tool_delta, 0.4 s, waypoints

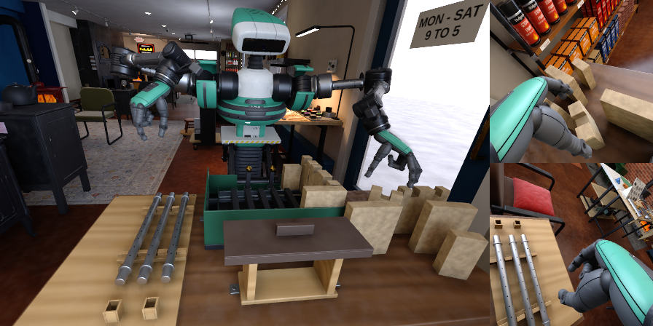R -241 171 589, 0 100 -1, -63 -1 -77, 20, tips 15 23 124, 15 71 126, 7 43 74, -10 40 66, -22 39 59. L 428 270 582, -12 97 -19, -85 0 52, 91, tips 14 6 125, 24 -100 125, 6 -100 125, -10 -40 66, -22 -39 59. Base. Camera 455, 2 38 92, 100 -4 0

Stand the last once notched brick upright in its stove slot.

R500500500500500500501t500500500i500500499m500500500r500500499l500500500 L495500530501500501499t500500500i500501500m500501500r500500500l500500500 B500500500
